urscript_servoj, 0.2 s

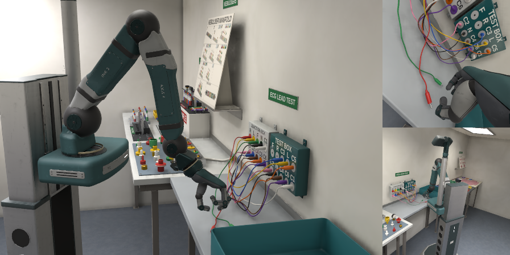R joints -1 30 141 -31 -29, 478 4 63, 12 -29 -95, 91 41 -1, 11, tips 18 28 106, 17 66 108, 6 44 74. Torso joints 673. Base. Camera 652 -1091 575, -21 95 -22, 98 22 0
servoj([-0.0168, 0.5271, 2.4568, -0.5417, -0.5106])
rq_move(225)
set_thumb([0.018, 0.028, 0.106])
set_index([0.017, 0.066, 0.108])
set_middle([0.006, 0.044, 0.074])
set_torso([0.673])
set_base([0.000, 0.000, 0.0000])

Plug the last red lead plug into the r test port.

servoj([-0.0143, 0.6413, 2.4384, -0.6487, -0.4982])
rq_move(224)
set_index([0.017, 0.066, 0.107])
